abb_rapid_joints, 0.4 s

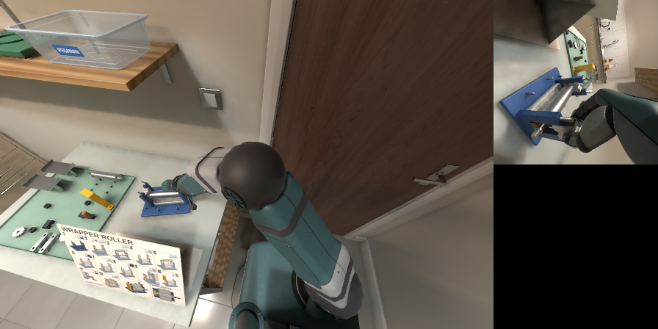R joints -68 35 109 -13 -48, 308 565 152, 54 14 -83, -25 97 0, 17, tips 16 30 124, 21 61 126, 4 62 126. Torso joints 660. Base. Camera 12 189 803, 59 13 -80, 21 -98 0
MoveAbsJ [-67.7,35.2,108.9,-12.6,-48.2], vmax, fine, tool0;
g_MoveTo 16.9;
Set_thumb [15.9,29.7,124.2];
Set_index [21.2,60.9,126.1];
Set_middle [4.4,62.4,125.5];
Set_torso [660.1];
Set_base [0.0,0.0,0.0];

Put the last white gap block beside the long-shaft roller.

MoveAbsJ [-67.7,37.5,108.8,-14.7,-48.3], vmax, fine, tool0;
g_MoveTo 2.3;
Set_thumb [17.2,39.3,121.6];
Set_index [20.7,53.6,124.0];
Set_middle [4.4,59.9,124.7];
